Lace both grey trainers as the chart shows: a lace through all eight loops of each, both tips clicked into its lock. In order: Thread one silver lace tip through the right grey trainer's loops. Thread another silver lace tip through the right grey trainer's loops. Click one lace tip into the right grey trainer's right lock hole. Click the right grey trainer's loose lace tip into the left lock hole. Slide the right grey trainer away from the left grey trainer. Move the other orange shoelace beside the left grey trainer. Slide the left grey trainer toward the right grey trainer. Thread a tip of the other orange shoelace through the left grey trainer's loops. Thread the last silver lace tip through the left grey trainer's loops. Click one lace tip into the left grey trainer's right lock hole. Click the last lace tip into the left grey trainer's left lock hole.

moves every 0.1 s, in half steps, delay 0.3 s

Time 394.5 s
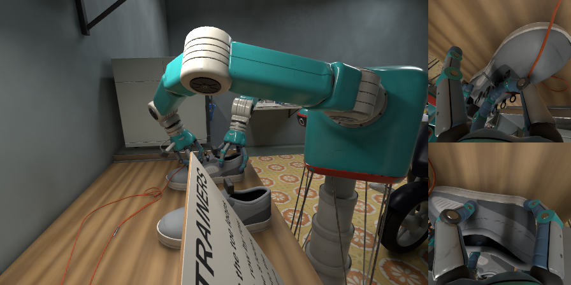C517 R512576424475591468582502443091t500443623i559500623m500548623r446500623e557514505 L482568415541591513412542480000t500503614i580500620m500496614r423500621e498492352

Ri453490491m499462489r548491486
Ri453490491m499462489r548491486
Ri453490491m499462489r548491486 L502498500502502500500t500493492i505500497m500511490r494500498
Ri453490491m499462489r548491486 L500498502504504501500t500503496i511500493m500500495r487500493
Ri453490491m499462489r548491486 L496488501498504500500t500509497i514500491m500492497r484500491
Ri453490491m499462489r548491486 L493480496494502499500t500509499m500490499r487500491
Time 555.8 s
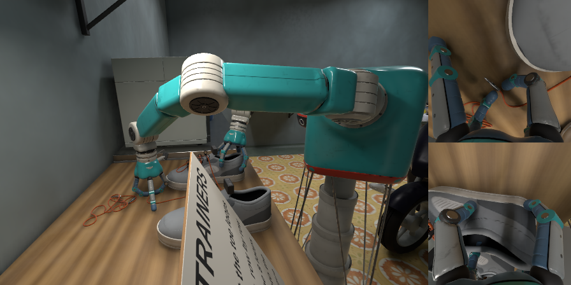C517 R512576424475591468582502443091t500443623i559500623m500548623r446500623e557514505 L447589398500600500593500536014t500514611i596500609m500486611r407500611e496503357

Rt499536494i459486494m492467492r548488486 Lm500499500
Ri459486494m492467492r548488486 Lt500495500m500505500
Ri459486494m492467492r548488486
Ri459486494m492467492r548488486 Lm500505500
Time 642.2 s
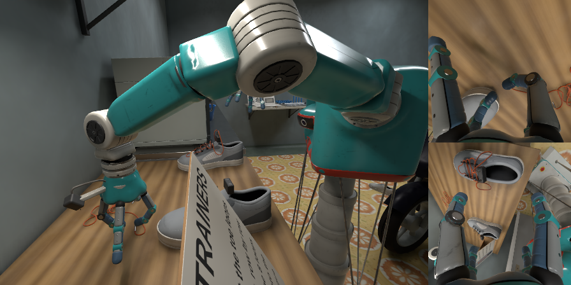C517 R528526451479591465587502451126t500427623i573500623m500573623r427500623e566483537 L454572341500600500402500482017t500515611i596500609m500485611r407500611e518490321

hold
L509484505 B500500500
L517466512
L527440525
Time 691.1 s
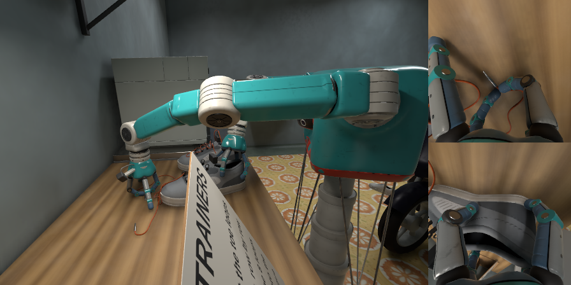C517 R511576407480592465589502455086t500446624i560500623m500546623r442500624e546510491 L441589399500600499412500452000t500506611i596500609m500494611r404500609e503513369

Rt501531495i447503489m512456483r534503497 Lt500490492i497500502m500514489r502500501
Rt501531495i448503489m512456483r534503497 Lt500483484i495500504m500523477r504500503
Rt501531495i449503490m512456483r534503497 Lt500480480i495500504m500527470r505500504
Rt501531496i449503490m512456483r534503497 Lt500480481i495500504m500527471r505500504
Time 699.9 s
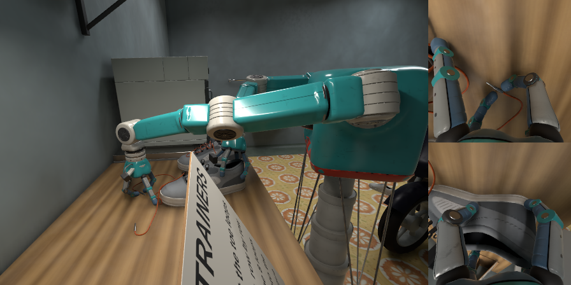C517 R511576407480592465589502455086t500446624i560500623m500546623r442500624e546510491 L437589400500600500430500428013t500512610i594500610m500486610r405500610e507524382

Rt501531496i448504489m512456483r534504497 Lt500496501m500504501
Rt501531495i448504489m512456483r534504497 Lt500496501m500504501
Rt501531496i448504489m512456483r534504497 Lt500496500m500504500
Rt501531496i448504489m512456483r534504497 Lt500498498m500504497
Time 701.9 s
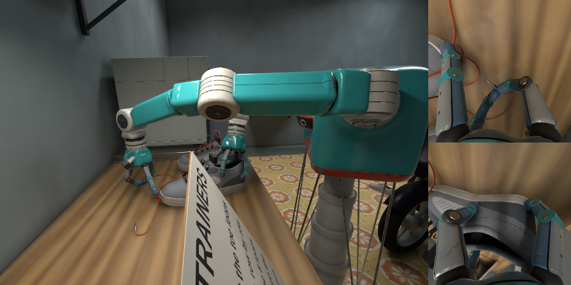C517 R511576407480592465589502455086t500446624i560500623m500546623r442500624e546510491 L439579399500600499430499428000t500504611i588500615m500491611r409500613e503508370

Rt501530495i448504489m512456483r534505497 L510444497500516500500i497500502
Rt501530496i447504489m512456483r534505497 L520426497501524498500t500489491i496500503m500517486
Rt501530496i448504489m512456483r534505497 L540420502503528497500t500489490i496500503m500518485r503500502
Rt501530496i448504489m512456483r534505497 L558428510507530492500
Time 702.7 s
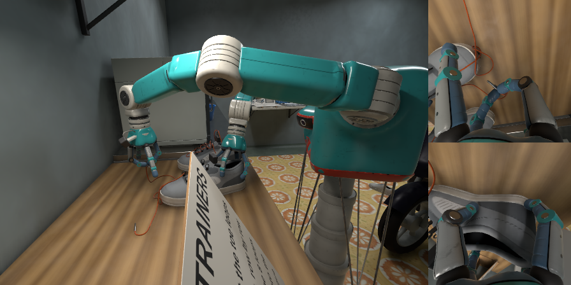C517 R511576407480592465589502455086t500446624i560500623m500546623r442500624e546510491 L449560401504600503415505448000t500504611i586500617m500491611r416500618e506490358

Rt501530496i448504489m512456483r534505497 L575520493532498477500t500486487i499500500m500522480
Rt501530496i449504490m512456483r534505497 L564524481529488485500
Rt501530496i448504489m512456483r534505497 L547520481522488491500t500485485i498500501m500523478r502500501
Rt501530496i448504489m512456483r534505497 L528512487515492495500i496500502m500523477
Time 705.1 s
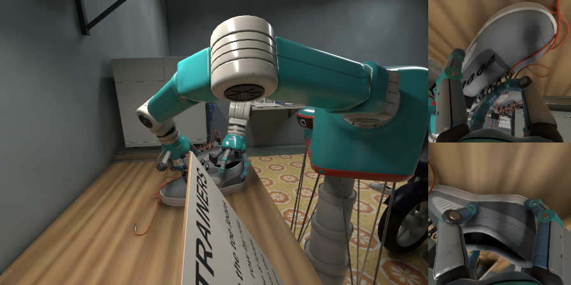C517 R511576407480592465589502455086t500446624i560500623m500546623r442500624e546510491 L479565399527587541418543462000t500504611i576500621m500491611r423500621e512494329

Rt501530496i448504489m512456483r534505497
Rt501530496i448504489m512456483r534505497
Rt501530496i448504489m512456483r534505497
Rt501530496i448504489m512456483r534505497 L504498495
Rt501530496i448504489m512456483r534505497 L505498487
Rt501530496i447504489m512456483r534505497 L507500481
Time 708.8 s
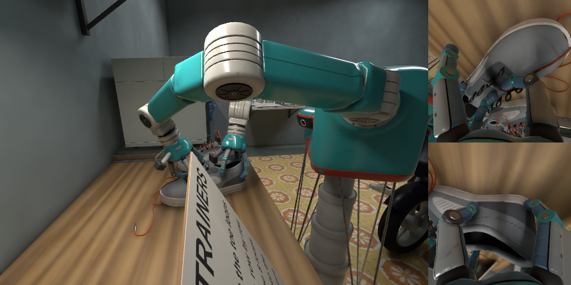C517 R511576407481592465590502456086t500446624i559500623m500546623r442500624e546510491 L481568396538591519416542466013t500513612i587500616m500487612r413500616e509494337

Rt501530496i444504485m512456483r534505497 Li502500498
Rt501530496i455505491m511456483r534505497 Lr497500497
Rt501530495i455505491m511457483r534505497 Li501500499
Rt501530496i455505491m511456483r534505497 Lt500495500m500505500
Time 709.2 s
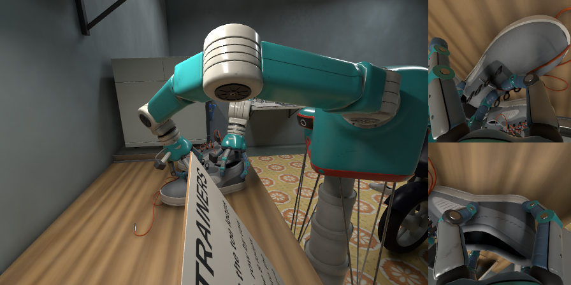C517 R511576407481592465590502456085t500446624i555500623m500545623r443500624e546510491 L481568397538591519416542466013t500513612i595500610m500487612r407500611e508495338

Rt501530496i455505491m511455482r534505497
Rt501530496i455505491m511455482r534505497 Lt500495499m500506499
Rt501530496i455505491m511456483r535505497 Lt500494499m500506499
Rt501530496i455505491m511456483r535505497 L503498499t500495500m500505500
Rt501530496i455505491m511456483r535505497 L504496495t500495500m500505500
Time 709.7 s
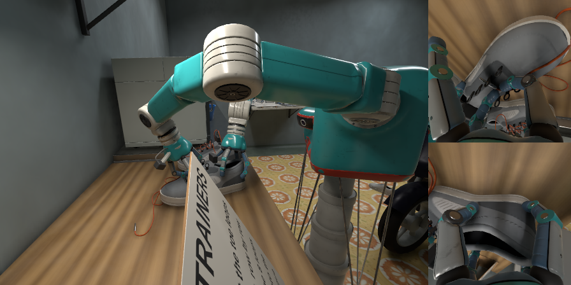C517 R511576407481592465590501456085t500446624i556500623m500545623r443500624e546510491 L481568397538591519416542466004t500508611i596500608m500491612r407500611e508494338

Rt501530496i455505491m511456483r535505497 L505496491t500495500m500507502
Rt501530496i455505491m510456483r535505497 L505496487t500494499m500507500
Rt501530495i455505491m510455482r535505496 L505496487t500494495i499500501m500509493r497500497
Rt501529496i455505491m510456483r536505497 L507498486t500492494m500510493r498500498
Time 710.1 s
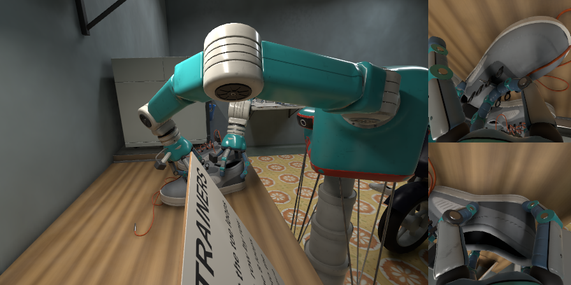C517 R511576407481592465590502456085t500447624i556500623m500545623r443500624e546510491 L482568396538591519416542466000t500504613i596500608m500495614r407500611e509494337

Rt501529496i455505491m510456483r536505497 L507498488t500492493i498500502r499500499
Rt501529495i455505491m510455482r536505496 Li497500502r499500499
Rt501529495i455505491m510455482r536505496 L503498491i497500503m500511493
Rt501529496i455505491m510456483r536505496 Li497500502
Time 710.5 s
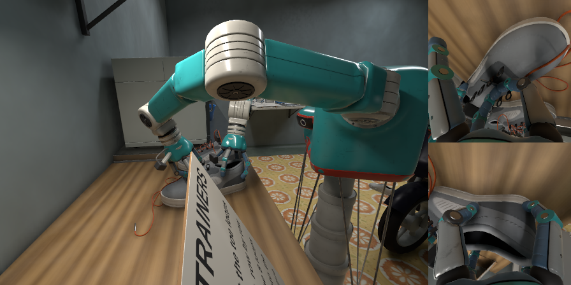C517 R511576406482592466591502458085t500447624i556500623m500545623r442500624e546510491 L482568394538591519416542466000t500504614i595500609m500495615r408500612e509494336

Rt501529496i455505491m510456483r537506496 Li498500502
Rt501529496i455505491m510456483r537506496 Lr498500498
Rt501529496i455505491m510456483r537506496
Rt501529496i455505491m510456483r537506496
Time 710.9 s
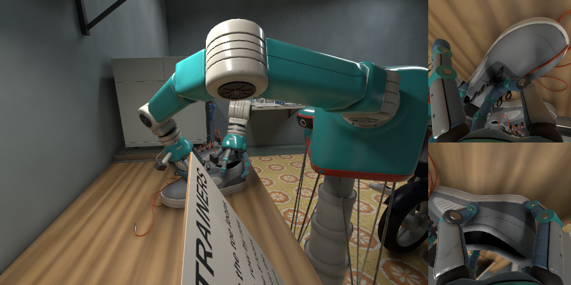C517 R511576406482592466591503459085t500447624i556500623m500545623r442500624e546510491 L482568394538591519416542466000t500504614i592500612m500495615r409500613e510494335

Rt501529496i455505491m510456483r537506496
Rt501529496i455505491m510456483r537506496
Rt501529496i455505491m509456483r537506496 Lm500510493
Rt501529496i455505491m509456483r537506496 L504498495502502501500t500496495i501500499m500506494r494500495
Rt501529496i455505491m509456483r538506496 L505498498502504501500t500504497i503500497m500498496
Rt501529496i455505491m509456483r538506496 L499488496496504499500t500509498i505500496m500492496
Rt501529496i455505491m509456483r538506496 L494480498492502497500t500509498m500491497
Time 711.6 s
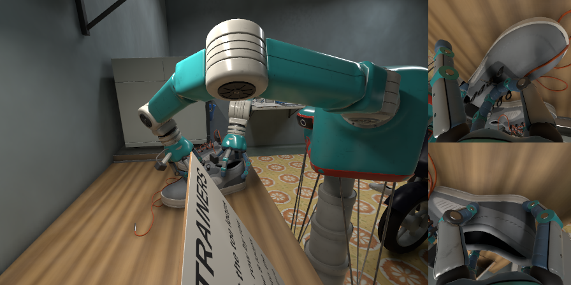C517 R511576406482592466591503459085t500447624i556500623m500545623r442500624e546510491 L482568394538591519416542466000t500504614i591500613m500495615r411500614e510494335

Rt501529496i455505491m509456483r538506496 L493482502494500498500t500506499r497500497
Rt501529495i455505491m509456483r538506495 Lt500502499m500496500r497500497
Rt501529496i455505491m509456484r538506496
Rt501529496i455505491m509456483r538506496 L503498499r498500498
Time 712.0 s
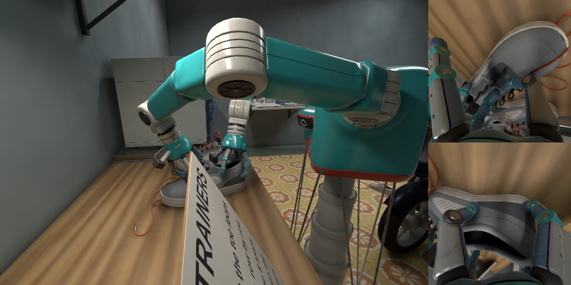C517 R511576407481592466590502457085t500447624i556500623m500545623r443500624e546510491 L482566393539591517415542467008t500512612i596500609m500490611r406500611e509493336

Rt501529496i455506491m509456483r538506496
Rt501529496i455506491m509456483r538506496
Rt501529496i455506491m509456483r538506496 L501498496502500501500r498500498e503492499
Rt501529495i455506491m509456483r538506495 L512500479511498504500
Rt501529495i455506491m509456483r538506495 L521502465523496508500r498500498
Rt501529496i455506491m508456483r538506495 L520510473524498511500r498500498
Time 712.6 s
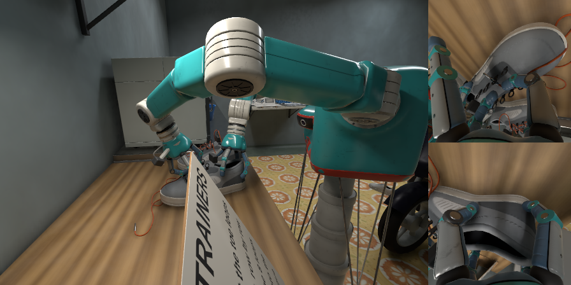C517 R511575407481592465590502456085t500447624i556500623m500545623r443500624e546510491 L482565394539591516416542467014t500514611i596500608m500486611r407500612e509493337

Rt501529496i455506491m508455483r538506495 L513516494516500508500r498500498
Rt501529495i454506491m508455482r538506495 L506512506508500503500r498500498
Rt501529496i455506491m508456483r538506495
Rt501529496i455506491m508457484r539506495 Lr496500497
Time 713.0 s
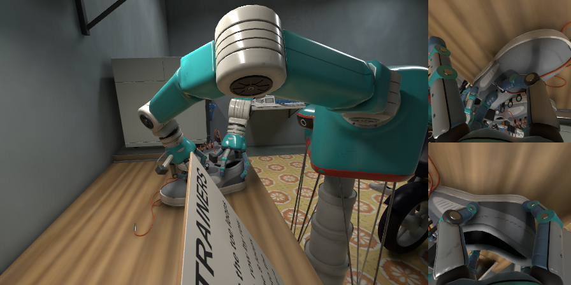C517 R511576407481592466590502456085t500447624i556500623m500545623r443500624e546510491 L485567389533590529414541471014t500514611i596500609m500486611r409500613e514493326

Rt501529496i454506491m508456483r539506495
Rt501529496i454506491m508455483r539506495
Rt501529496i454506491m508455483r539506495 Lt500499501r497500497
Rt501529496i454506491m508456483r539506495 L500498500r497500497
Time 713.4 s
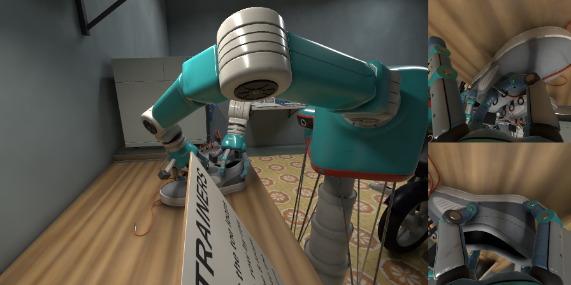C517 R511575407481592465590502456085t500447624i556500623m500545623r443500624e546510491 L485568390533589531414542472014t500513611i596500609m500486611r409500613e514493326

Rt501529496i454506491m508456484r539506495 L499498502r497500497
Rt501529496i454506491m508456484r539506495 L499498504
Rt501529496i454506491m508456483r539506495
Rt501529496i454506491m508456484r539506495 L499498502
Rt501529496i454506491m508456484r539506495 Lt500495500m500504500r497500497
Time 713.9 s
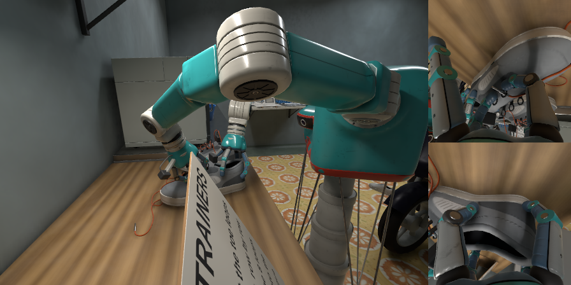C517 R511575407481592465589502455085t500447624i556500623m500545623r443500624e546510491 L485568390533589531414542472013t500513612i596500609m500486611r407500611e514493326

Rt501529496i454506491m508456484r539506495 Lm500505500
Rt501529496i454506491m508456484r539506495 Lt500495499
Rt501529496i454506491m507456483r540506495 Lt500494499m500505500
Rt501529496i454506491m507456483r540506495 Lt500494499m500505500r497500497
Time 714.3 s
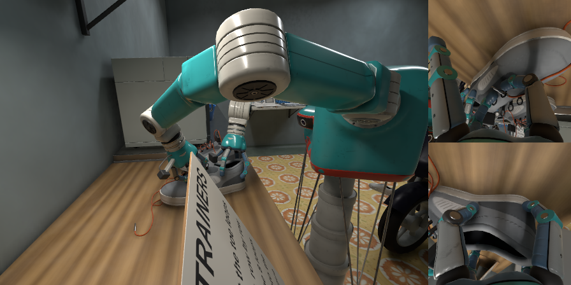C517 R511575407481592465589501455085t500447624i556500623m500545623r443500624e546510491 L484568390533589531414542471009t500510612i596500609m500488611r407500611e514493326

Rt501529496i454506491m507456484r540506495 Lt500497497m500505496
Rt501529496i454506491m507456484r540506495 Lt500491491i498500502m500515487r499500499
Rt501529496i454506491m507456484r540506495 Lt500485484i495500504m500522477r502500501
Rt501529496i454506491m507456483r540506495 Lt500484484i493500505m500522477r504500503
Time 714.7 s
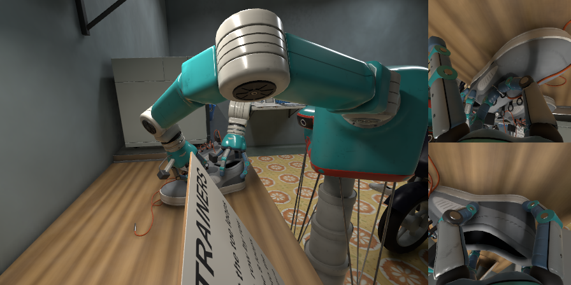C517 R511575407481592465589501455085t500447624i556500623m500545623r443500624e546510491 L484568390533589531414542472002t500507613i596500609m500491612r407500611e514493326

Ri454506491m507456483r540506494 Lt500485486i495500504m500520481r504500503
Rt501529496i454506491m507456484r540506495 Lt500492495i495500504m500514489r503500502
Rt501529496i454506491m507456484r540506495 Lt500495497i494500504m500510493
Ri454506491m507456484r540506495 Lt500497499m500507496r499500499
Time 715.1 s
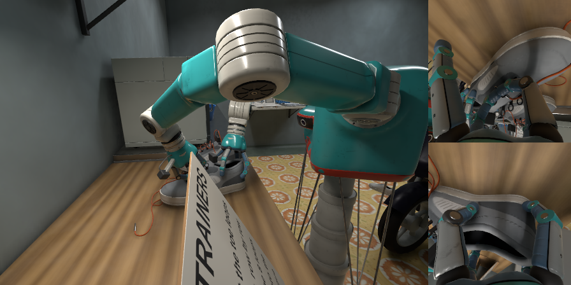C517 R511575407481592465589501455085t500447624i556500623m500545623r443500624e546510491 L485568390533589531414542472000t500503608i590500613m500495608r413500616e514493326

Ri454506490m507456483r540506494 Lt500499500i498500501m500504498r497500498
Ri454506491m507456484r541506495 Li503500498m500501499r498500499
Ri454506491m507456484r541506494 L502500501t500501500m500499500
Ri454506491m507456484r541506494 Lt500502500i503500498m500498500
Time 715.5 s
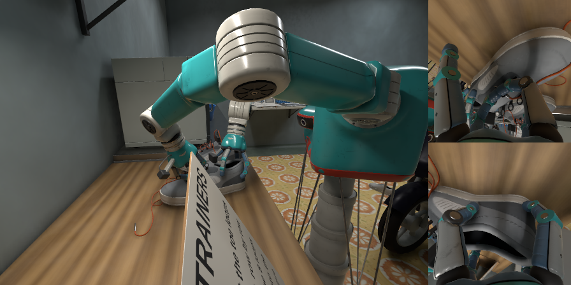C517 R511575407481592465589502455085t500447624i556500623m500545623r443500624e546510491 L484568390533589531414542472000t500503608i584500617m500495609r417500619e514493326

Ri454506491m507456483r541506494 Lt500504500m500497500
Ri454506491m507456483r541506494 Lt500505500m500495500
Ri454506491m507456484r541506494 Lt500508502i504500497m500494501r495500496
Ri454506491m506456484r541506494 Lt500508503i506500495m500495502
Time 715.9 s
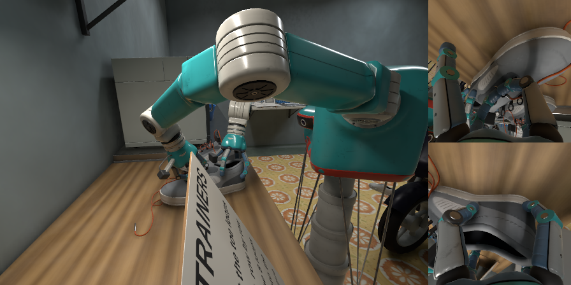C517 R511575407481592465589502455085t500447624i556500623m500545623r443500624e546510491 L485568390533589531414542472000t500505608i588500615m500494609r415500618e514493326

Ri454506491m506456484r541506494 Lt500508503i506500495r491500493
Ri454506491m506456484r541506494 L501494496t500506503i505500496r491500493
Ri454506491m506456484r541506494 L502492494r493500495
Ri454506491m506456484r541506494 L502494494t500501501
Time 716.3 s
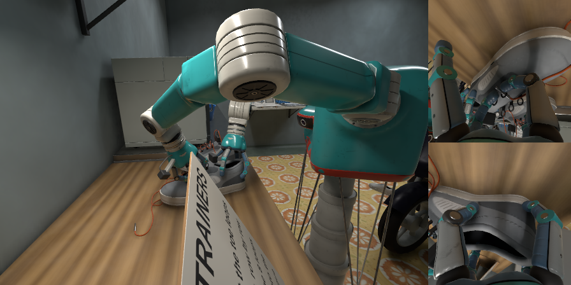C517 R511575407481592465589501455085t500447624i556500623m500545623r443500624e546510491 L485569390533589531414542472013t500513610i593500611m500488610r413500616e514493326

Ri454506491m506456483r542506494 Lt500498500r497500497
Ri454506491m506456483r542506494 Lt500497499r497500497
Ri454506491m506456484r542506494 Lt500497499
Rt501522499i465505496m505465490r532505498
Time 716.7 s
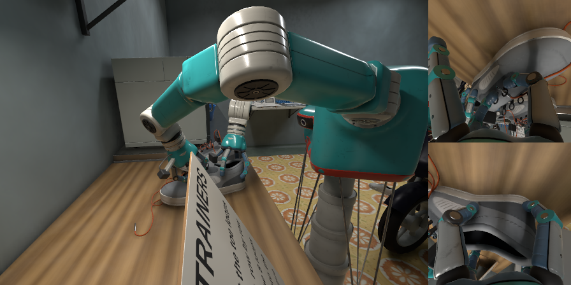C517 R511575407481592465589502455085t500447624i556500623m500545623r443500624e546510491 L485568389533589531414542472016t500516612i596500609m500487611r406500611e514493325

Rt500508500i488502501m502487499r511502501
Rt500499500i501500500m500501500r499500500
Rt500498500i502500500m500502500r498500500
Rt500498500i504500500m500502500r498500500
hold
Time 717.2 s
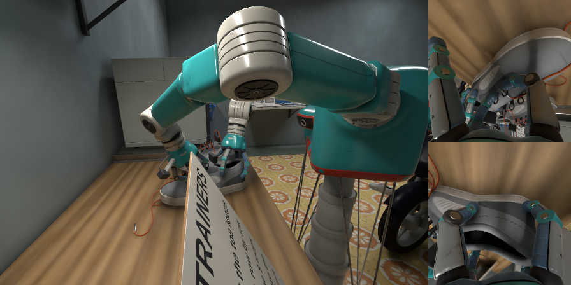C517 R511575407481592465589502455087t500445624i556500623m500546624r442500624e546510491 L485568389533589531414542472013t500514611i596500609m500487611r404500608e514493325

Rt500499500m500501500r499500500
Ri505500501
Rt500506499i501500500r499500499
Ri501500500r499500500
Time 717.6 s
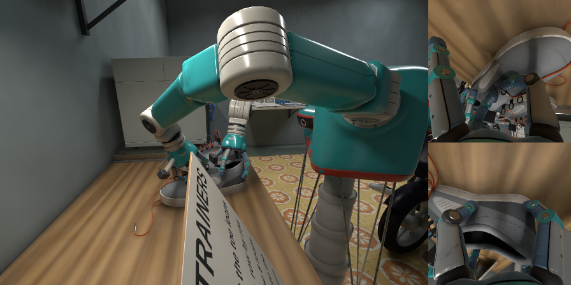C517 R511575406481592465590502456092t500443624i556500623m500549624r440500624e546510491 L485568389533589531414542472013t500513611i596500609m500487611r404500608e514493325

hold
Rt500511500i483500500m500483498r518500501
Rt500524498i464500496m500465492r538500498
Rt500534493i450500487m500453483r552500490
Ri449500487m500455483r550500490
hold
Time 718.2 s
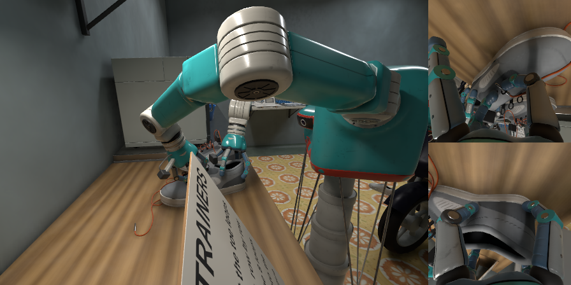C517 R511575407481592465590502455086t500448623i556500623m500547623r442500624e546510491 L485568389533589531414542472013t500514611i596500609m500487611r404500608e514493325

Ri450500487 L502498501
Rr548500490
hold
hold
L499500502
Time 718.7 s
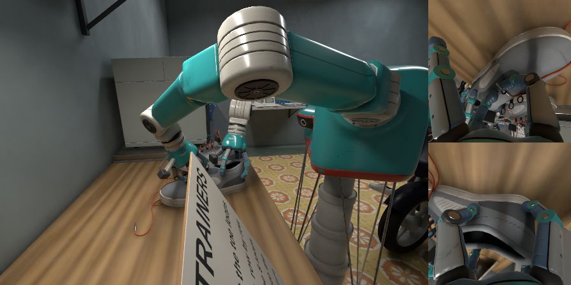C517 R511575407480592465589502455084t500449623i556500623m500546623r443500624e546510491 L485568389533589531414542472013t500514611i596500609m500487611r404500608e514493325

Rm501456483 L499502502
Rm501456483 L499502502
Rm502456483
Rm502456483
Rm502456483 Lt500497501m500503501
Rm502456483 Lt500496501m500504501
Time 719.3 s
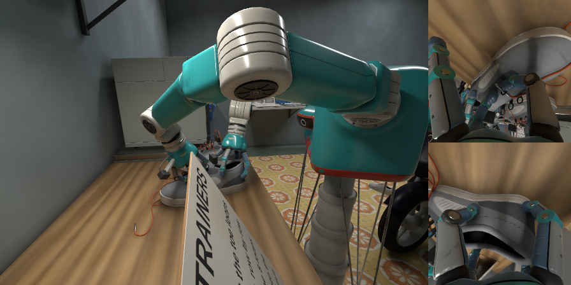C517 R511575407480592465589502455084t500449623i556500623m500546623r443500624e546510491 L485568389533589531414542472012t500513611i596500609m500487611r404500608e514493326

Rm502456483 Lt500496500m500505500
Rm503456483 Lt500495500m500506500
Rm503456483 L501498503500502500500t500495500m500506500
Rm503456483 Lt500495500m500505500
Rm503456483 Lt500496497m500505496
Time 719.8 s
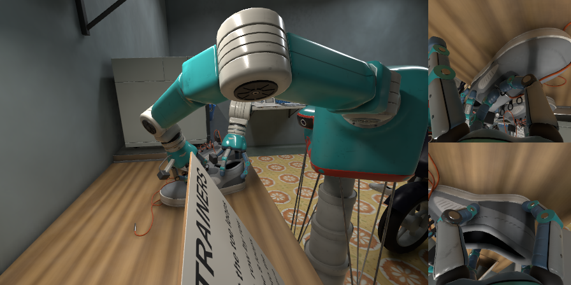C517 R511575407480592465589502455084t500449623i556500623m500546623r443500624e546510491 L485568389533589531414542471004t500509611i596500609m500492611r404500608e514493326

Rm503456483r548499490 Lt500490491i496500503m500515486r503500503
Ri450499487m503456483r548499490 Lt500485484i495500504m500522476r505500504
Ri450499487m504456483r548499490 Li495500504r505500504
Ri450499487m504456483r548499490 Lt500487488i495500504m500520481r505500504
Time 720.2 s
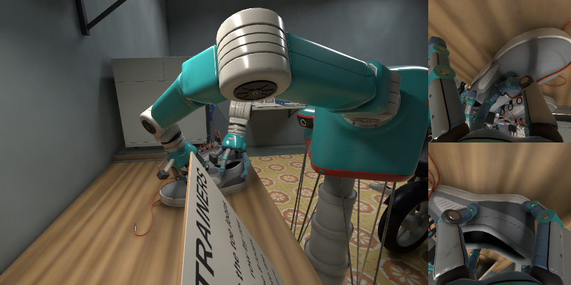C517 R511575407480592465589502455084t500449623i556500623m500546623r443500624e546510491 L484568389533589530413541472000t500506612i596500609m500495611r404500608e514493326

Ri450499487m504456483r548499490 Lt500489492i495500504m500516486r505500504
Ri450499487m504456483r548499490 Lt500492494i494500504m500513490r506500504
Rm504456484r548499491 Lt500494496m500509493
Rm504456484r548499491 Lt500497498i499500501m500505497r502500501
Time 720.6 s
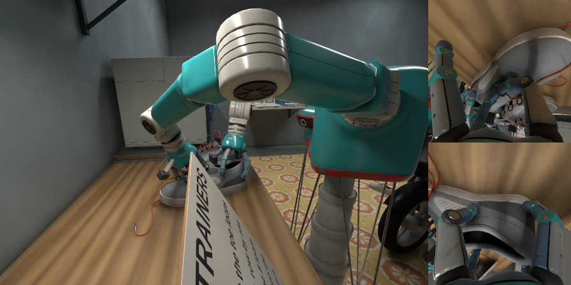C517 R511575407480592465589502455084t500449623i556500623m500546623r443500624e546510491 L485569389533589530413542472000t500506611i589500614m500495611r410500614e514493326

Rm504456484r547499491 L502498501i502500498m500505496r498500499
Rm504456484r547499491 L506500496i503500498r496500498
Ri450499488m505456484r547499491 L508502490i503500497r496500498
Ri450499488m505456484r547499491 L508502490i503500498
Ri450499488m505456484r547499491 Lt500497498m500504497r499500499
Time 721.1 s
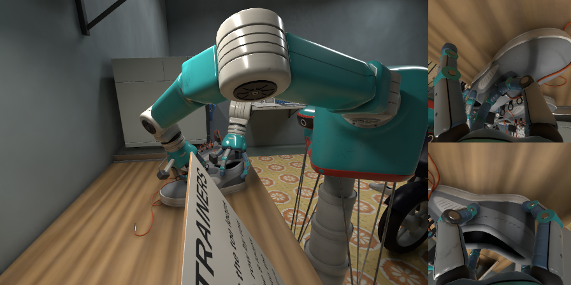C517 R511575407480592465589502455084t500449623i556500623m500546623r443500624e546510491 L485568389533589530413542472000t500506611i586500616m500495611r414500616e514493326

Ri450499487m505456483r547499491 Lt500499499i500500501m500502499r501500500
Ri450499487m505456483r547499491 Lt500501500i498500502m500499500
Ri450499487m505456483r546499491 Lt500502500m500498500
Ri450499487m505456483r546499491 Lt500504500i499500500m500496500r497500498
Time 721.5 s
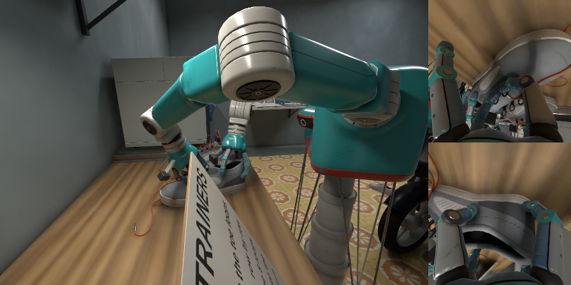C517 R511575407480592465590502455084t500449623i556500623m500546623r443500624e546510491 L485569388533589531413541472000t500506611i590500614m500495611r411500614e515493325

Ri450499487m505456483r546499491 Lt500505500m500495500
Ri450499488m505456484r546499492 Lt500506500i504500497m500494500r494500495
Ri450499488m505456484r546499492 Lt500503500i506500495r494500495
Ri450499488m505456484r546499492 Li506500495r494500495
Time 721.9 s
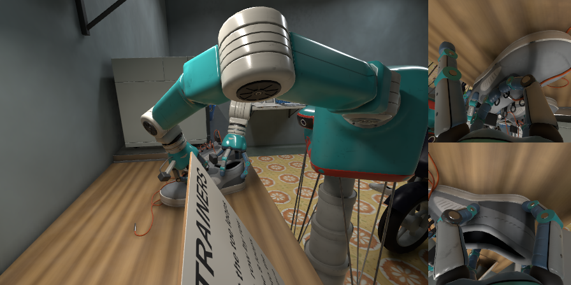C517 R511575407480592465589502455084t500449623i556500623m500546623r443500624e546510491 L486569388533589530413542472004t500509611i588500615m500492611r414500617e515493324

Ri450499488m506456484r546499492 Li505500496r493500494
Ri450499488m506456484r545499492 Lr495500495
Ri450499488m506456484r545499492 L495496507r495500495
Ri450499487m506456484r545499492 L493494512t500496500m500504500r496500496
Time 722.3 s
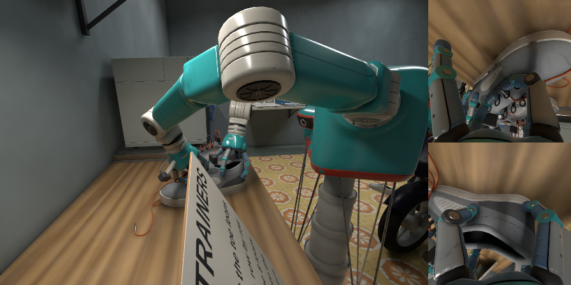C517 R511575407480592465589502455084t500449623i556500623m500546623r443500624e546510491 L486569388533589530413542472013t500513611i593500611m500487611r409500613e515493324

Ri450499487m506456484r545499492 L497496509t500495500m500505500
Ri450499487m506456484r545499492 Lm500505500
Ri450499487m506456484r545499492 Lt500495500m500505500
Ri450499487m506456484r545499492 Lt500495500m500505500
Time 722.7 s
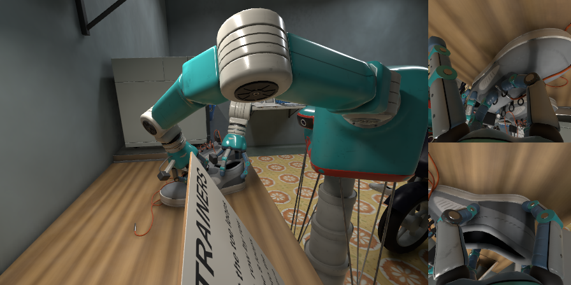C517 R511575407480592465589502455084t500449623i556500623m500546623r443500624e546510491 L485569389533589530413542472012t500513611i596500609m500488611r408500612e514493326

Ri450499487m506456484r544499492 Lt500495500m500505500
Ri450499487m506456484r544499492 Lt500496497m500505496r496500497
Ri450499487m506456484r544499492 Lt500490491i498500502m500514487r498500499
Ri450499488m507456484r544499493 Lt500485484i495500504m500521477r502500501
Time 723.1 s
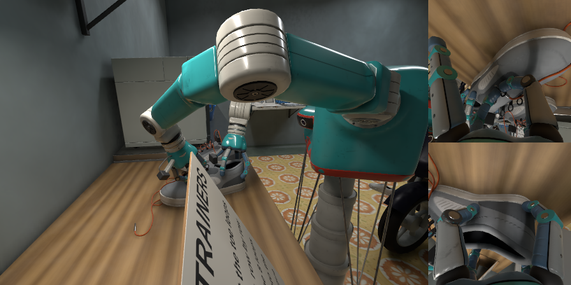C517 R511575407480592465589502455084t500449623i556500623m500546623r443500624e546510491 L485569389533589530414542472002t500508612i596500609m500493612r408500612e514493326

Ri450499487m507456484r544499493 Lt500485485i494500505m500522477r506500504
Ri450499487m507456484r544499493 Lt500487489i495500504m500520481r505500504
Ri450499487m507456484r544499493 Lt500490492i495500504m500516486
Ri450499487m507456484r543499493 L503498499t500492495i496500503m500513490
